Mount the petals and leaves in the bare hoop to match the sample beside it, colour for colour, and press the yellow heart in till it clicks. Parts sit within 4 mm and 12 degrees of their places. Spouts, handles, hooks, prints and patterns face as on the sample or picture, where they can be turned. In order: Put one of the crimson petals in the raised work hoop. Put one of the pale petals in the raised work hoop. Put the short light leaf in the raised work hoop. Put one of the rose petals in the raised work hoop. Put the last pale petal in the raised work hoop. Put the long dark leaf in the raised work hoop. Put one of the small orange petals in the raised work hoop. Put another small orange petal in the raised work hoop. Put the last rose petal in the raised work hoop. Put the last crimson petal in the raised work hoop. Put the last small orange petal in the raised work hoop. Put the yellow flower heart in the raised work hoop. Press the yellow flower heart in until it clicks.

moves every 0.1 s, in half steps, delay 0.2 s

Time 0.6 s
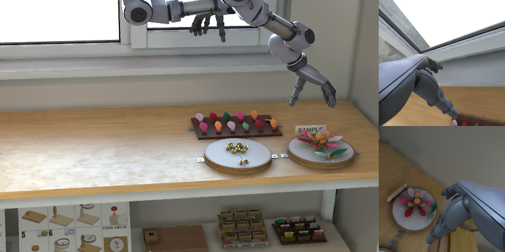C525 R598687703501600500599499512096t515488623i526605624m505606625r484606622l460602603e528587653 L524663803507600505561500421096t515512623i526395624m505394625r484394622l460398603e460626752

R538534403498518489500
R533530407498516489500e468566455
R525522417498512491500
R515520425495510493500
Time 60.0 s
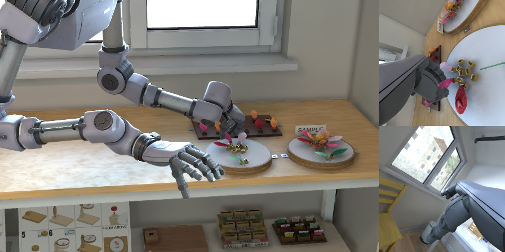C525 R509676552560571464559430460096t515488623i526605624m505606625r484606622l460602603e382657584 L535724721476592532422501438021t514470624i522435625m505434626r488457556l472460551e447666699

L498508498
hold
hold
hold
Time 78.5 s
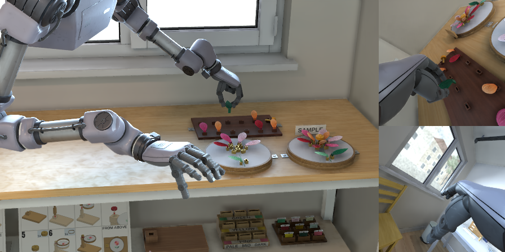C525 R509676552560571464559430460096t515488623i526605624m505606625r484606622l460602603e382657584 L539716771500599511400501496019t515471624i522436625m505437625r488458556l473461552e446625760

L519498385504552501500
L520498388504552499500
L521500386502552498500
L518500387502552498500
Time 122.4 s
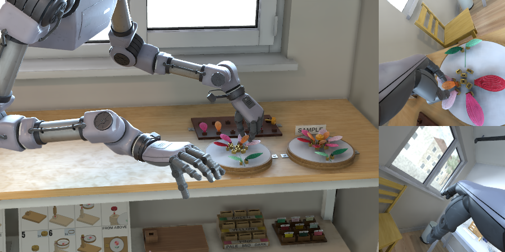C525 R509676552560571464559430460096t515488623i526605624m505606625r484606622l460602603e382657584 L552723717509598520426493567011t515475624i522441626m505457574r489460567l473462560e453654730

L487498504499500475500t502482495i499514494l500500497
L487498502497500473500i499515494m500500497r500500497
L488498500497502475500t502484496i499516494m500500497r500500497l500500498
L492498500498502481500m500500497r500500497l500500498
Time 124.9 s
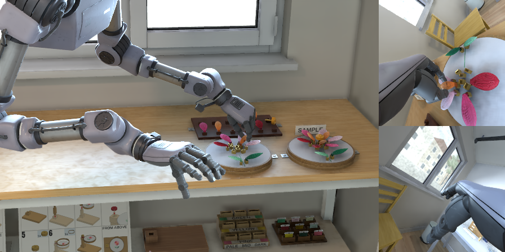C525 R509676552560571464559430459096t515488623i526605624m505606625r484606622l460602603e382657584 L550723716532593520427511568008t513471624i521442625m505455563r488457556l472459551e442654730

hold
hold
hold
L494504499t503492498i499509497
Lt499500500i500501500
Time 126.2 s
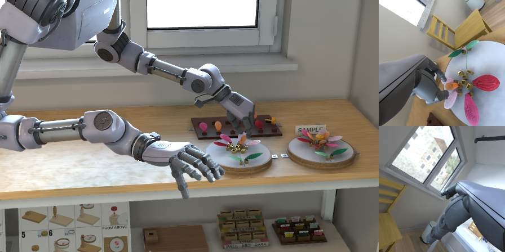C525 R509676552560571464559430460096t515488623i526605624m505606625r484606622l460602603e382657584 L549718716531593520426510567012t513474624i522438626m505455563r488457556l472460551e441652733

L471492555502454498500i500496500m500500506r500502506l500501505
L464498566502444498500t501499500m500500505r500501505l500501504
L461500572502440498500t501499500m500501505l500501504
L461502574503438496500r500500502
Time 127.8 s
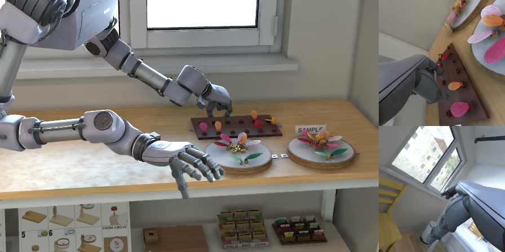C525 R509676552560571464559430460096t515488623i526605624m505606625r484606622l460602603e382657584 L529721753498591542405511471016t515475624i522432625m505456574r489460566l473463559e432648736

hold
hold
hold
L500504500
L500508500
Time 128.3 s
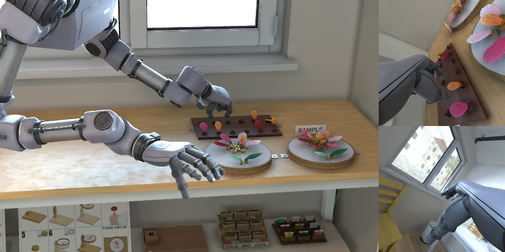C525 R509676552560571464559430460096t515488623i526605624m505606625r484606622l460602603e382657584 L529722753498591542405511471016t515475624i522432625m505456574r489460566l473463559e432649736

L500514498
L500516498
L500518500500502500500
L500516500t500498500i500501500
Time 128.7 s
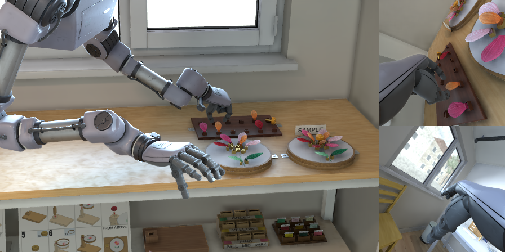C525 R509676552560571464559430460096t515488623i526605624m505606625r484606622l460602603e382657584 L529724753498591542405511471016t515475624i522432625m505456574r489460566l473463559e432650735

L500512500t500495500i499504500
L500506500t500495500
L500504500t500495500i499505500
Lt500496500i499505500
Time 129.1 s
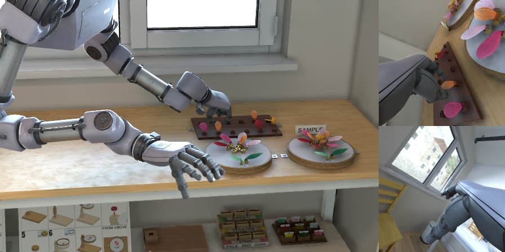C525 R509676552560571464559430460096t515488623i526605624m505606625r484606622l460602603e382657584 L529727753498591542405511472012t515472624i522434626m505456574r489460566l473463559e433651733

Lt501500500i500501500
L500500500t501495498i500505498r500500499
Lt501490497i499509497m500500497r500500497l500500498
Lt501487496i499512496
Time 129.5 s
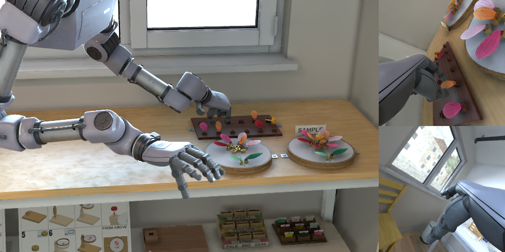C525 R509676552560571464559430460096t515488623i526605624m505606625r484606622l460602603e382657584 L529727753498591542405511472009t515471625i522437626m505456574r489460566l473463559e433651732

Lm500500497r500500497l500500497
Lt502488497i499512496m500500497r500500497
L500498500m500500497l500500498
L500490500m500500497r500500497l500500498
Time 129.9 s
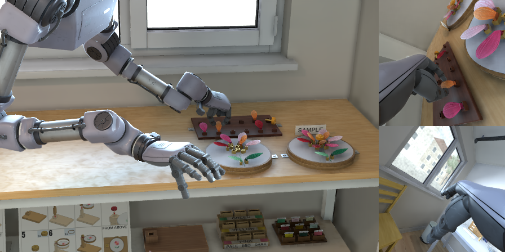C525 R509676552560571464559430460096t515488623i526605624m505606625r484606622l460602603e382657584 L529727753498591542405511472007t514469624i522438625m505456570r489460562l473463556e433651732

L500478500m500500497l500500498
L500462500m500500497r500499497l500499498
L501448496502496500500
L504444482502486500500m500500497l500499498
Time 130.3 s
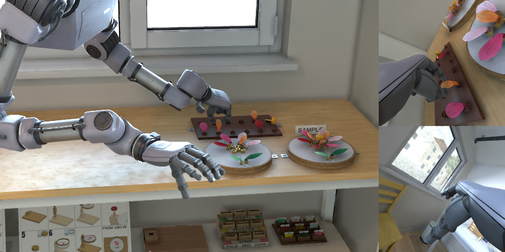C525 R509676552560571464559430460096t515488623i526605624m505606625r484606622l460602603e382657584 L529724753498591542405511472006t514469624i522438625m505456566r489460559l473462554e433650734

L507446467504474501500m500499498r500499499
L512462449504460501500
L515476436506450501500t503489497m500499499r500499499l500499499
L516490428506444501500
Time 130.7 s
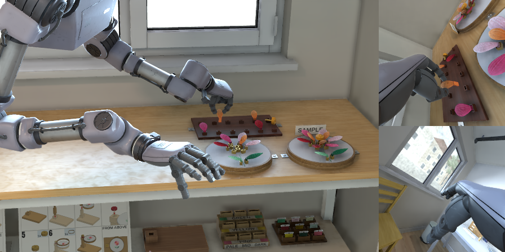C525 R509676552560571464559430460096t515488623i526605624m505606625r484606622l460602603e382657584 L530713749493590543409512460007t514469624i522438625m505456563r488459557l473461552e432649735

L517496424507440504500
L517500426507440504500
L517500426507442505500
L517502426505442505500
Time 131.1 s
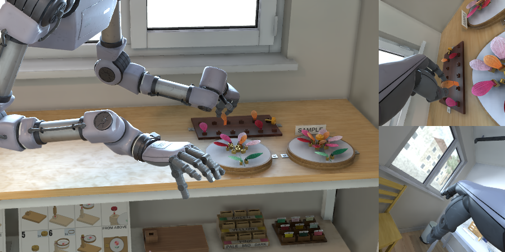C525 R509676552560571463559430460096t515488623i526605624m505606625r484606622l460602603e382657584 L532711735475588540431513429007t514469624i522438625m505455563r488458556l472460551e444663711

L516502430505444505500
L514506442503452505500
L509510455503462505500
L505522473502476502500
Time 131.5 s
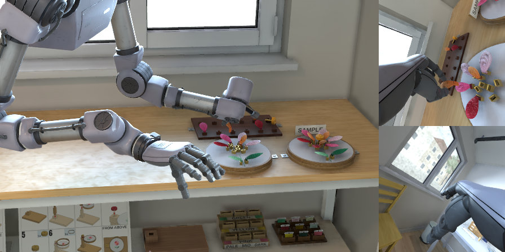C525 R509676552560571464559430460096t515488623i526605624m505606625r484606622l460602603e382657584 L534711720459586530464515408007t514469624i522438625m505455563r488458556l472460551e462665691

L503530484502488502500
L501532494500496500500
L500526500
L500518500
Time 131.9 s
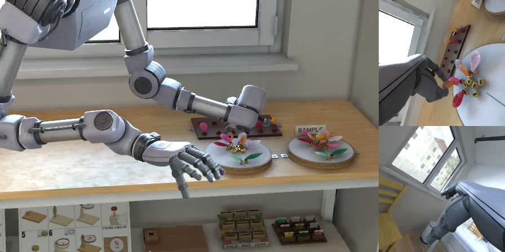C525 R509676552560571464559430460096t515488623i526605624m505606625r484606622l460602603e382657584 L535716714453585524478515404007t514469624i522438625m505455563r488458556l472460551e472663684

L500510500
L500504500
hold
hold
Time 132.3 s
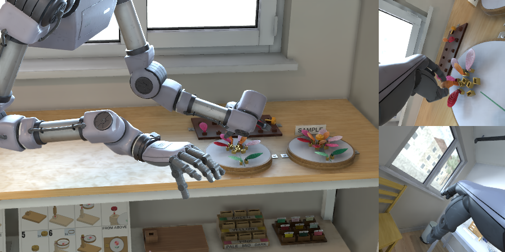C525 R509676552560571464559430460096t515488623i526605624m505606625r484606622l460602603e382657584 L535719714453585524478515404007t514469624i522438625m505455563r488458556l472460551e473663684

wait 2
L500502498506500501500
L501504496510500502500
L503506496
L500508500
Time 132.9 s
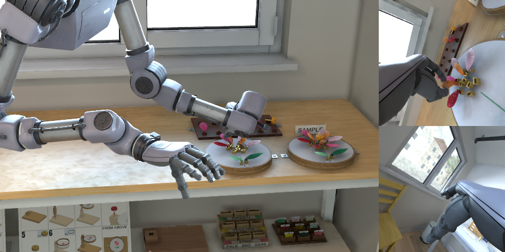C525 R509676552560571464559430460096t515488623i526605624m505606625r484606622l460602603e382657584 L535719714453584526478517404007t514469624i522438625m505455563r488458556l472460551e473663684

L500506502502498500500
L500504502
L502502500500500500500
L500504500
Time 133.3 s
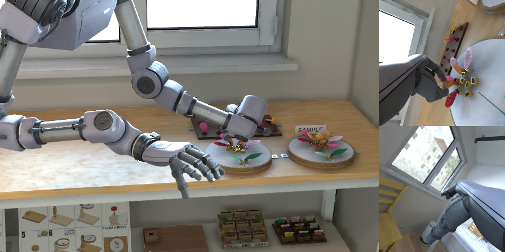C525 R509676552560571464559430460096t515488623i526605624m505606625r484606622l460602603e382657584 L535720714452583528478520404007t514469624i522438625m505455563r488458556l472460551e474663683

L498506500501500504500
L500506498501500506500
L502502498501500504500
hold
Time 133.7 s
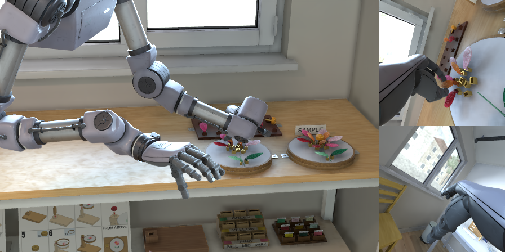C525 R509676552560571464559430460096t515488623i526605624m505606625r484606622l460602603e382657584 L535721714451582528478520404007t514469624i522438625m505455563r488458556l472460551e475663682

hold
hold
hold
L500504500t504485495i498516494r500499500l500499500
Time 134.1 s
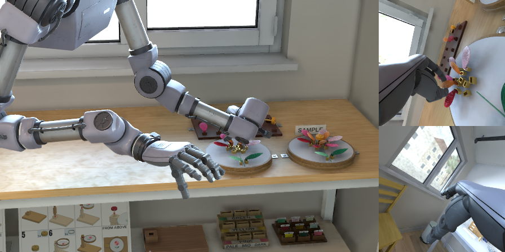C525 R509676552560571464559430460096t515488623i526605624m505606625r484606622l460602603e382657584 L535721714450582529478520405007t514469624i522438625m505455563r488458556l472460551e476662682

L502506498502500502500t504484495
L502508498i498517494
L502506498
L500508498
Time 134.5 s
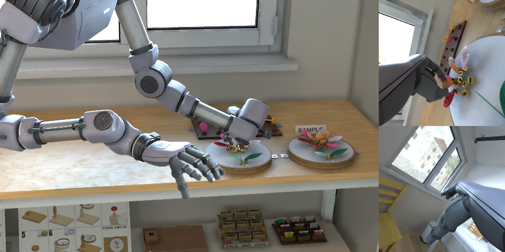C525 R509676552560571464559430460096t515488623i526605624m505606625r484606622l460602603e382657584 L536722714449581529477520405007t514468624i522438625m505455563r488457556l472460551e477662682

L500508498
L502508498
L500508498
hold
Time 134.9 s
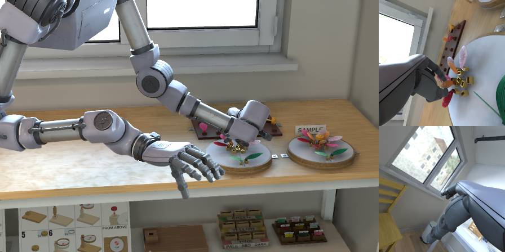C525 R509676552560571464559430460096t515488623i526605624m505606625r484606622l460602603e382657584 L536723714449581529478520405007t514468624i522438625m505455563r488457556l472460551e478662681

L500504498
Lt506484495
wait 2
Lt503492498i499509497
L502502498t499500500i500501500
Lt500501500i500499500
L500498498
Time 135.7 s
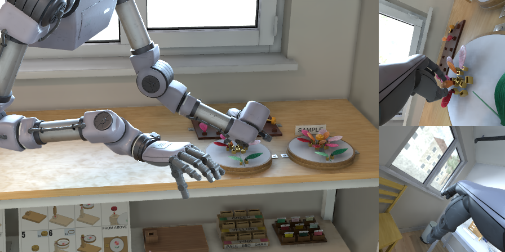C525 R509676552560571464559430459096t515488623i526605624m505606625r484606622l460602603e382657584 L536723714449581529477520405007t513469624i522437625m505455563r488457556l472460551e478661681

L500492500t501501500i500499500
L500486500
L500476502t500502500i500499500
L500466500m500500501
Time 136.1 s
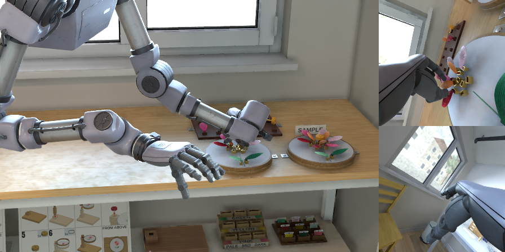C525 R509676552560571464559430460096t515488623i526605624m505606625r484606622l460602603e382657584 L536722714449581529477520405010t513470624i522435626m505455563r488457556l472460551e478662681

L500464500t501502500m500501505r500502504l500502504
L500468500m500501506r500503506l500501504
L500478500m500500506r500503507l500501504
L500486500t501501501m500500506r500501506l500501504
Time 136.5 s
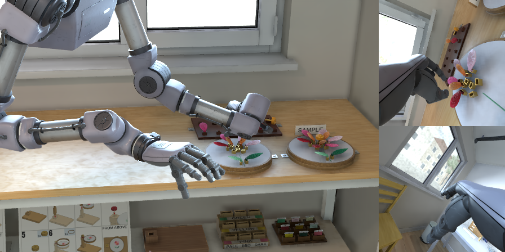C525 R509676552560571464559430460096t515488623i526605624m505606625r484606622l460602603e382657584 L536716714449581529477520405012t514472624i522435626m505456566r488459558l473461553e476662682

Lm500501505l500501504
Lt501500500l500501503
hold
Lm500500501
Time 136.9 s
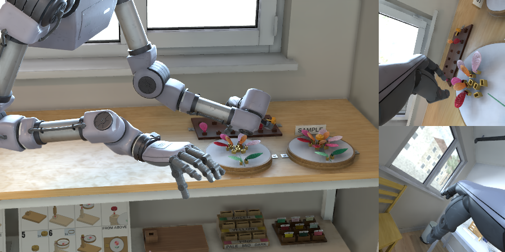C525 R509676552560571464559430460096t515488623i526605624m505606625r484606622l460602603e382657584 L536713714449581529477520405013t515473625i522435626m505457573r489460565l473462558e475663682

Li500499500
Lt500504501i501494501m500500504
Lt500516502i502481502m500498521
Lt500529501i503471501m500476542
Lt500531498i503471498m500445543
Lt500524497i502481497m500447527
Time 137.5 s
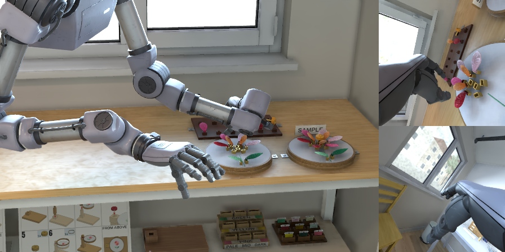C525 R509676552560571464559430460096t515488623i526605624m505606625r484606622l460602603e382657584 L536713714449581529477520405029t515483626i523421628m505457589r489460565l473462559e475662682

Li501490497m500463507
Lm500484500
hold
hold
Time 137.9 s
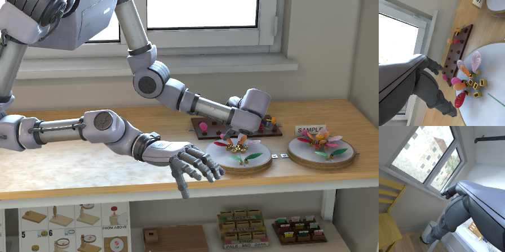C525 R509676552560571464559430460096t515488623i526605624m505606625r484606622l460602603e382657584 L536713714449581529477520405096t515511623i526397625m505398626r489460565l473462559e475662682

hold
L494498509498508498500t500492502i500501500m500502500
L488500518495518495500t500488502i500504500m500506500
L479502535491530492500t500486501i499506500m500509500
L472502547488542487500t500488500i500505499m500510500
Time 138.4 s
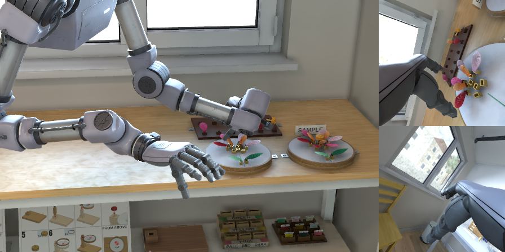C525 R509676552560571464559430460096t515488623i526605624m505606625r484606622l460602603e382657584 L536713714450582530476520405096t515511623i525399626m505395625r489460565l473462559e474663683

L466500557485550485500t500490500i500504498m500511500
L463500562482554486500t500490500i500505499m500511500
L465500562480554488500t500489500i499507500m500511500
L467498563480556488500t500489500i499509500m500510500
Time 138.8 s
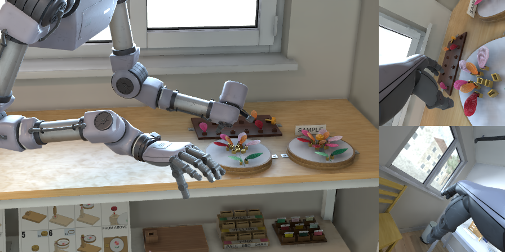C525 R509676552560571464559430460096t515488623i526605624m505606625r484606622l460602603e382657584 L531714723465587534452515413072t515494624i525408626m505407625r489460565l473462559e455666693

L467500565478558489500t500490500i499510500m500510500
L467500563477556493500t500498500i499510500m500511500
L469500563476554495500t500498500i499511500m500505500
L469502563476552497500t500498500i500505500m500505500
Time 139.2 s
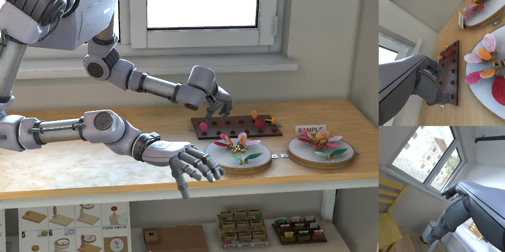C525 R509676552560571464559430460096t515488623i526605624m505606625r484606622l460602603e382657583 L525714736486594531423509437047t515481625i524418626m505421625r489460565l473462559e433658719

L472510560478550500500t500501500m500501500
L475516554479544502500t500495499i500503499m500504499
L482526539485532503500t500499500i500502500m500501500
L489536526489522502500t500496500i500503500m500502500
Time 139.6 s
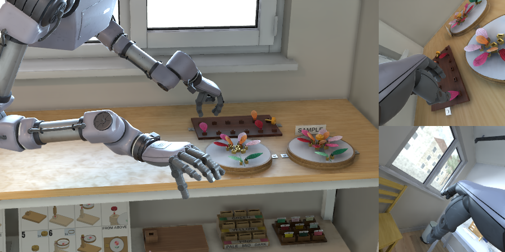C525 R509676552560571464559430459096t515488623i526605624m505606625r484606622l460602603e382657583 L519715748497598519405503469037t515479625i523427626m505428625r489460565l473462559e427632751

L494536511t500501500i500501500m500499500
L497532504i500500499
L502520500t500501500i500499500m500499500
L502514500
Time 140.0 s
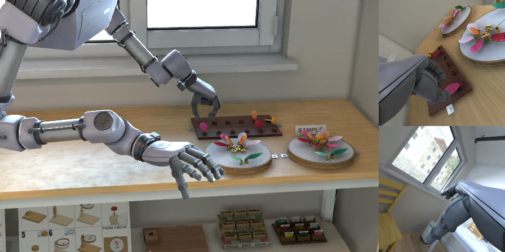C525 R509676552560571464559430460096t515488623i526605624m505606625r484606622l460602603e382657584 L517721753498599511401500486032t515476624i523430625m505430625r489460565l473462559e428625757

hold
L498502500500500500500
hold
L500500500
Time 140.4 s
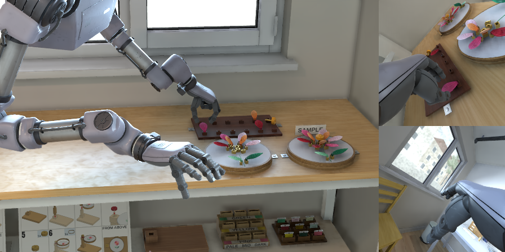C525 R509676552560571464559430460096t515488623i526605624m505606625r484606622l460602603e382657584 L517724753498599511401500486034t515477624i523429625m505429625r489460565l473462559e427629753

hold
hold
L500504500
L500508500
L500514500
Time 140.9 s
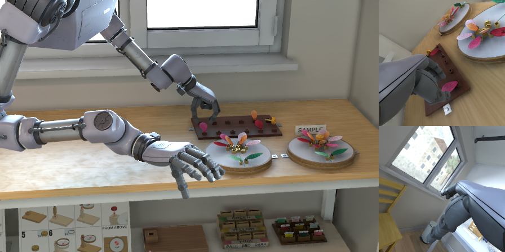C525 R509676552560571464559430460096t515488623i526605624m505606625r484606622l460602603e382657584 L517724753498599511401500486034t515477624i523429625m505429625r489460565l473462559e427629753

L500516500
L500518500
L500516500500502498500t500498500i500502500m500501500
L500512500t500495500i500505500m500505500
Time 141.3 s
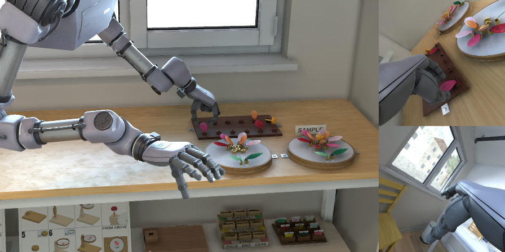C525 R509676552560571464559430460096t515488623i526605624m505606625r484606622l460602603e382657584 L517727753498599511401500486034t515477624i523429625m505429625r489460565l473462559e427632751

L500508500i500505500
Lt500496500i500505500m500505500
Lt500501500i500505500m500505500
Li499505500m500499500
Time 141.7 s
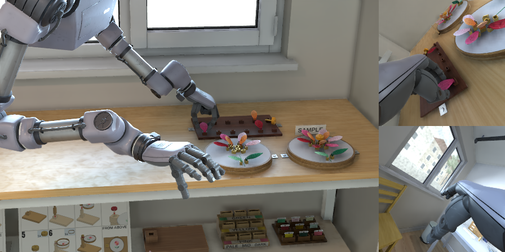C525 R509676552560571464559430460096t515488623i526605624m505606625r484606622l460602603e382657584 L517729753499599511401501486026t515474624i522433625m505433625r489460565l473462559e427635749

Lt500494499i500502499m500501499
Lt501483496i500505498m500505498r500499498l500500498
L498500502t502476493i499509497m500510497r500500497
Lt502477493i499511497m500511496r500500497l500500497
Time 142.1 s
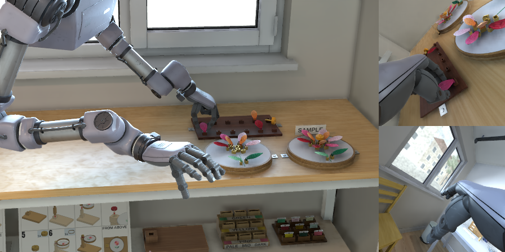C525 R509676552560571464559430460096t515488623i526605624m505606625r484606622l460602603e382657584 L517729753499599511401501486024t515474624i522435626m505434625r489460565l473462559e427635749

Lt502478493i499512497m500512496r500500497
Li499512496r500500497l500500498
Li499512496r500500497l500500498
Lr500499497l500500498
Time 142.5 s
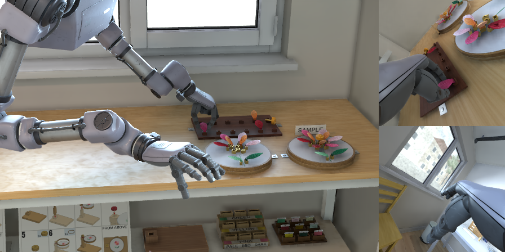C525 R509676552560571464559430460096t515488623i526605624m505606625r484606622l460602603e382657584 L517729753499599511401501486021t515472624i522435626m505435625r489460561l473462556e427635749

hold
Lr500499498l500499498
hold
hold
L499488504m500511495r500499499l500499499
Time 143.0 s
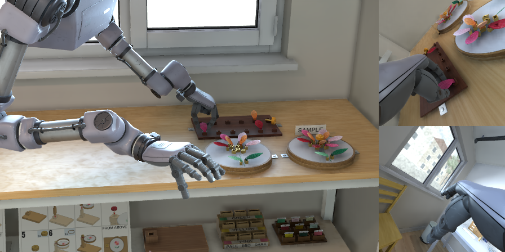C525 R509676552560571464559430460096t515488623i526605624m505606625r484606622l460602603e382657584 L517729753499599511401501486021t515472624i522436625m505435625r488459557l473461553e427635749

L499476504
L502458502
L503446496502504500500
L509440487504516501500
L514444478506530501500
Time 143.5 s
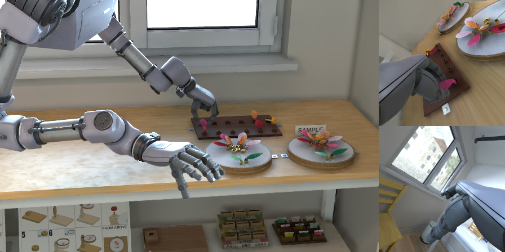C525 R509676552560571464559430460096t515488623i526605624m505606625r484606622l460602603e382657584 L516725754499599512401501486021t515472624i522436625m505435625r488458556l472461552e427630753

L519460467507542504500
L522476460509552504500
L525490456511558504500
L527496456511560504500
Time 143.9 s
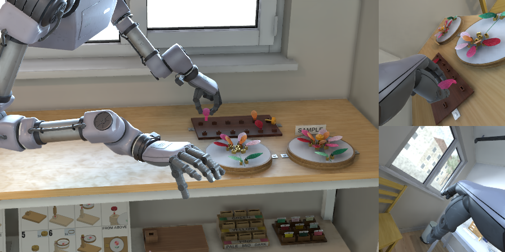C525 R509676552560571464559430459096t515488623i526605624m505606625r484606622l460602603e382657584 L519714750500599516400500505021t515472624i522436625m505435625r488458556l472461552e433616763

L527500458509560504500
L527500458509560504500
L527500458507560504500
L527500458507560505500
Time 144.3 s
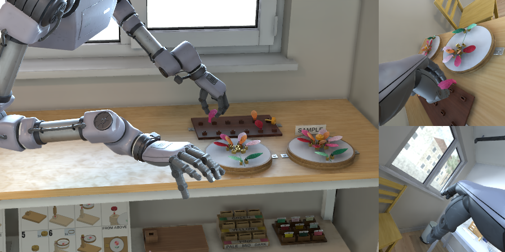C525 R509676552560571464559430460096t515488623i526605624m505606625r484606622l460602603e382657584 L524713741505597522410495544021t515472624i522436625m505435625r488458556l472461552e436619762

L526500460507560507500
L526500460505560507500
L527500458501562506500
L524500460499560506500
